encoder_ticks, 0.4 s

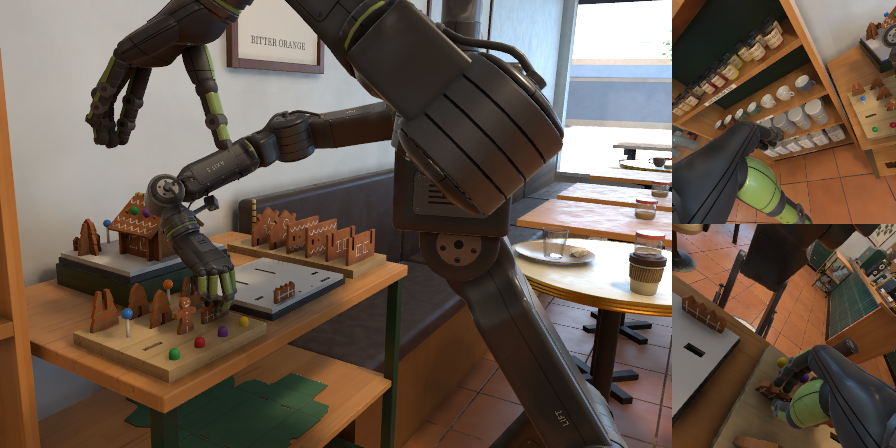R joints 80 2 -107 55 -53 83 66, 430 21 848, 0 -1 -100, -93 36 0, 14, tips 15 33 125, 24 62 125, 6 62 125, -10 40 66, -22 39 59. L joints 98 101 -54 127 98 -93 28, 307 400 1187, 0 0 -100, -100 0 0, 96, tips 15 12 123, 21 -106 124, 4 -106 125, -13 -107 122, -28 -104 102. Torso joints 447. Base. Camera 11 958 1236, 20 -95 -22, -98 -21 2
2956,2075,833,2669,1446,2997,2798,14,15,33,125,24,62,125,6,62,125,-10,40,66,-22,39,59,3160,3192,1432,3494,3166,995,2370,96,15,12,123,21,-106,124,4,-106,125,-13,-107,122,-28,-104,102,447,0,0,2048

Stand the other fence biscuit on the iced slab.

2954,2073,833,2665,1445,2996,2795,0,15,41,125,24,52,126,6,53,125,-10,40,66,-21,39,59,3160,3192,1432,3494,3166,995,2370,96,15,12,123,21,-106,124,4,-106,125,-13,-107,122,-28,-104,102,447,0,0,2048
